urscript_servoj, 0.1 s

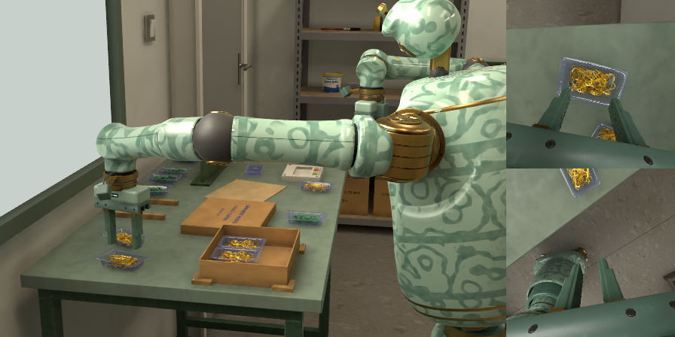R joints 137 78 -113 126 -117 116 -172, 401 -351 962, 0 0 -100, 1 -100 0, 24. L joints 108 34 -113 52 -101 92 -96, 655 348 853, 0 -1 -100, 99 11 0, 54. Torso joints 225. Base. Camera -283 1331 1367, 51 -82 -26, -85 -53 0
servoj([2.3903, 1.3605, -1.9747, 2.1989, -2.0461, 2.0183, -2.9974]) # right
rq_move(200) # right
servoj([1.8915, 0.6010, -1.9636, 0.9092, -1.7715, 1.6110, -1.6769]) # left
rq_move(130) # left
set_torso([0.225])
set_base([0.000, 0.000, 0.0000])

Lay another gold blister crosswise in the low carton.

servoj([2.3898, 1.3590, -1.9746, 2.1987, -2.0463, 2.0181, -2.9961]) # right
servoj([1.8772, 0.6112, -1.9614, 0.9130, -1.7716, 1.5951, -1.6668]) # left
set_base([0.000, 0.000, -0.0002])
